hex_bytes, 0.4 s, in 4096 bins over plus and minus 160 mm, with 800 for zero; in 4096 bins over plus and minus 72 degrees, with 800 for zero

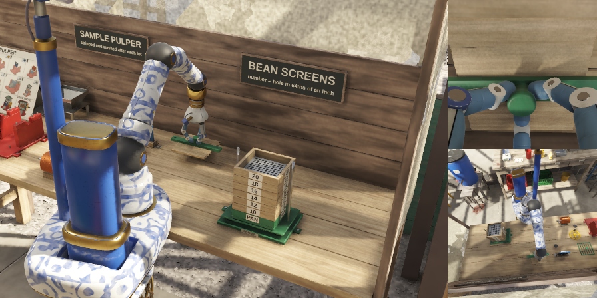R -84 976 1894, -1 100 0, -57 0 82, 15, tips 0 -17 144, 14 7 143, -13 7 143. Base. Camera 1859, 1 47 88, 100 -3 0

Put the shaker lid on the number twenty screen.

8776896A4800800800FF4800800800800800800800800800800800800
